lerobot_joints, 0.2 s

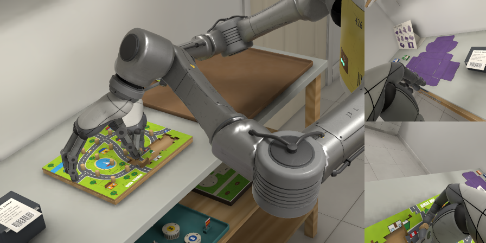R joints 40 44 -37 97 80 -69 -35, 646 -183 849, 0 2 -100, 23 97 2, 0, tips 18 40 122, 19 64 124, 7 48 74, -11 44 66. L joints 69 56 -52 113 53 -96 78, 695 224 1110, -1 0 -100, -97 -26 1, 104, tips 9 10 133, 25 -112 135, 6 -113 135, -11 -113 131. Torso joints 732. Base. Camera 569 1200 1764, -3 -85 -52, -99 9 -10
{"right_j1.pos": 39.9, "right_j2.pos": 43.6, "right_j3.pos": -36.7, "right_j4.pos": 96.5, "right_j5.pos": 80.0, "right_j6.pos": -69.4, "right_j7.pos": -35.1, "right_grip.pos": 0, "right_thumb_x.pos": 17.9, "right_thumb_y.pos": 39.8, "right_thumb_z.pos": 122.4, "right_index_x.pos": 18.5, "right_index_y.pos": 64.4, "right_index_z.pos": 123.7, "right_middle_x.pos": 7.2, "right_middle_y.pos": 47.8, "right_middle_z.pos": 73.6, "right_ring_x.pos": -10.7, "right_ring_y.pos": 44.4, "right_ring_z.pos": 65.7, "left_j1.pos": 69.4, "left_j2.pos": 56.4, "left_j3.pos": -52.5, "left_j4.pos": 112.8, "left_j5.pos": 53.5, "left_j6.pos": -96.1, "left_j7.pos": 78.1, "left_grip.pos": 100, "left_thumb_x.pos": 8.8, "left_thumb_y.pos": 9.9, "left_thumb_z.pos": 133.1, "left_index_x.pos": 24.9, "left_index_y.pos": -112.4, "left_index_z.pos": 134.9, "left_middle_x.pos": 6.5, "left_middle_y.pos": -112.6, "left_middle_z.pos": 135.3, "left_ring_x.pos": -11.3, "left_ring_y.pos": -113.2, "left_ring_z.pos": 131.3, "t1.pos": 731.8, "forward.pos": 0.0, "left.pos": 0.0, "turn_left.pos": 0.0}

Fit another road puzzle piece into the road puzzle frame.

{"right_j1.pos": 39.7, "right_j2.pos": 42.8, "right_j3.pos": -37.2, "right_j4.pos": 95.2, "right_j5.pos": 79.8, "right_j6.pos": -68.7, "right_j7.pos": -37.4, "right_grip.pos": 0, "right_thumb_x.pos": 17.7, "right_thumb_y.pos": 42.2, "right_thumb_z.pos": 121.1, "right_index_x.pos": 18.7, "right_index_y.pos": 61.7, "right_index_z.pos": 122.4, "right_middle_x.pos": 7.2, "right_middle_y.pos": 47.8, "right_middle_z.pos": 73.5, "right_ring_x.pos": -10.7, "right_ring_y.pos": 44.4, "right_ring_z.pos": 65.6, "left_j1.pos": 69.4, "left_j2.pos": 56.4, "left_j3.pos": -52.4, "left_j4.pos": 112.8, "left_j5.pos": 53.5, "left_j6.pos": -96.0, "left_j7.pos": 78.1, "left_grip.pos": 100, "left_thumb_x.pos": 8.8, "left_thumb_y.pos": 9.9, "left_thumb_z.pos": 133.1, "left_index_x.pos": 24.9, "left_index_y.pos": -112.4, "left_index_z.pos": 134.9, "left_middle_x.pos": 6.5, "left_middle_y.pos": -112.6, "left_middle_z.pos": 135.3, "left_ring_x.pos": -11.3, "left_ring_y.pos": -113.2, "left_ring_z.pos": 131.3, "t1.pos": 731.9, "forward.pos": 0.0, "left.pos": 0.0, "turn_left.pos": 0.0}
